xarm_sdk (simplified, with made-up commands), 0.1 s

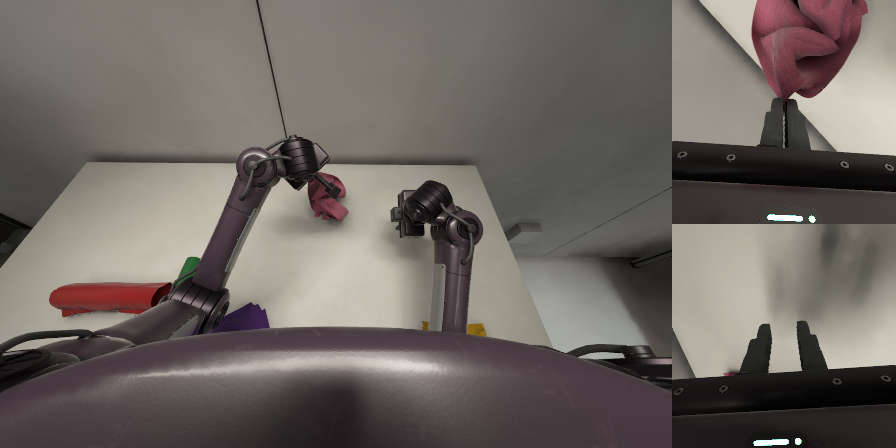R 477 -182 957, 37 0 -93, -93 -1 -37, 26. L 591 69 1038, 62 -1 -78, -54 72 -44, 2. Base. Head 0 58. Camera 124 0 1515, 53 0 -85, 0 -100 0
right.set_servo_cartesian([476.9, -182.0, 957.2, -158.2, -0.1, -89.6])
right.set_gripper_position(197)
left.set_servo_cartesian([591.2, 69.5, 1038.2, -151.0, 26.1, -129.1])
left.set_gripper_position(17)
base.move(0.0, 0.0, 0.0)
head.move(0.0, 58.1)

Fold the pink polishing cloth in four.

right.set_servo_cartesian([477.0, -182.0, 957.2, -158.3, -0.1, -89.6])
left.set_servo_cartesian([577.3, 74.2, 1040.3, -148.0, 23.2, -122.8])
left.set_gripper_position(25)
base.move(-0.2, -0.1, 0.0)
head.move(0.0, 58.0)
